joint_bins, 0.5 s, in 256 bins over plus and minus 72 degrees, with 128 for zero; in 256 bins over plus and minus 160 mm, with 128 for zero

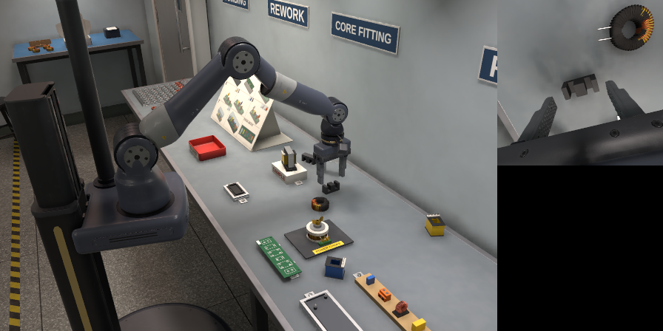R joints -6 60 59 0 60 78, 638 63 55, 1 0 -100, -95 -32 -1, 73. Torso joints 529. Base. Camera 199 -1130 771, 13 87 -47, 98 -17 -6

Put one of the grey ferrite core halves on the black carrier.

128 130 128 128 126 128 169 128 128 128 128
